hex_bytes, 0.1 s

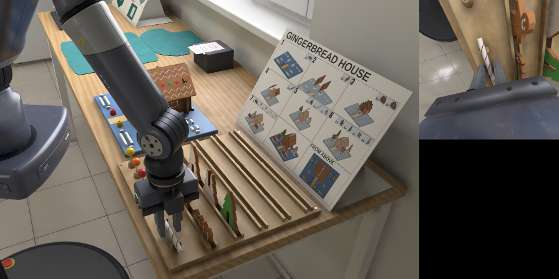R -75 596 560, 0 100 0, 89 0 45, 22. Base. Camera 620, 0 57 83, 100 -1 0

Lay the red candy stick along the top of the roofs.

800800800800800800EDD800800800
